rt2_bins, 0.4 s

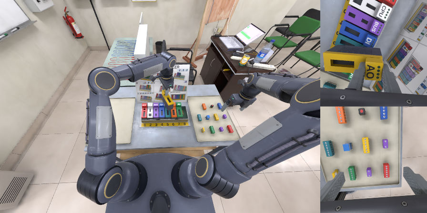R 400 -466 180, 0 0 -100, 0 -100 0, 110. L 534 -57 211, 0 0 -100, 94 34 0, 29. Base. Head -2 54. Camera 46 -4 729, 58 -2 -81, -4 -100 0

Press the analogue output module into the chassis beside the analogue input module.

0 128 128 128 128 128 128 0 115 44 128 128 127 75 255 128 128 128 128 128
